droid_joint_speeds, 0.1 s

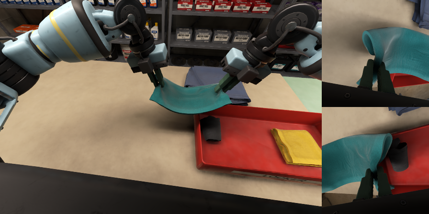R joints 114 43 -77 102 -79 86 62, 506 -153 1037, 2 32 -95, -5 -95 -32, 10. L joints 114 28 -77 95 -82 86 65, 509 55 1038, -1 -32 -95, -4 -95 32, 10. Torso joints 427. Base. Head 7 52. Camera 178 9 1330, 62 7 -78, 12 -99 0

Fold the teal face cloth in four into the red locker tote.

[0.01, -0.01, 0.00, 0.00, 0.00, 0.00, 0.02, 0.95, 0.00, 0.02, 0.00, 0.02, 0.00, 0.00, -0.01, 0.95, 0.000, -0.022, -0.172, 0.01, 0.00, 0.00]
